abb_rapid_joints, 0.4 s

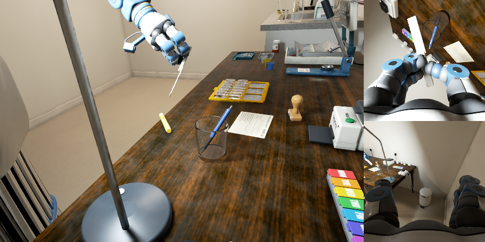R joints 48 31 4 105 62 83 -59, 440 -301 417, 45 89 -7, 89 -45 3, 115, tips 0 -72 116, 15 70 117, -15 70 117. L joints 95 24 -4 129 -75 -49 -24, 118 579 239, 63 35 -69, -77 23 -59, 0, tips 0 13 108, 15 -6 109, -15 -12 112. Torso joints 293. Camera 640 392 354, -84 29 -46, 37 93 -8
T_ROB_R: MoveAbsJ [48.4,31.4,4.0,104.9,62.3,83.4,-58.8], vmax, fine, tool0;
T_ROB_R: g_MoveTo 114.6;
T_ROB_R: Set_thumb [0.0,-71.6,115.8];
T_ROB_R: Set_index [15.3,70.4,117.4];
T_ROB_R: Set_middle [-15.3,70.4,117.4];
T_ROB_L: MoveAbsJ [95.0,24.5,-4.1,128.8,-75.4,-48.8,-24.2], vmax, fine, tool0;
T_ROB_L: g_MoveTo 0.0;
T_ROB_L: Set_thumb [0.0,12.9,107.9];
T_ROB_L: Set_index [15.3,-6.5,109.0];
T_ROB_L: Set_middle [-14.8,-12.4,111.6];
Set_torso [292.6];

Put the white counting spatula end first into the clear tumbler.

T_ROB_R: MoveAbsJ [48.4,31.4,4.0,104.9,62.3,83.4,-58.7], vmax, fine, tool0;
T_ROB_L: MoveAbsJ [93.4,28.3,-4.0,117.4,-88.9,-53.1,-44.7], vmax, fine, tool0;
T_ROB_L: g_MoveTo 0.3;
T_ROB_L: Set_thumb [0.0,8.9,104.9];
T_ROB_L: Set_index [15.3,-6.3,108.9];
T_ROB_L: Set_middle [-13.8,-6.9,108.0];
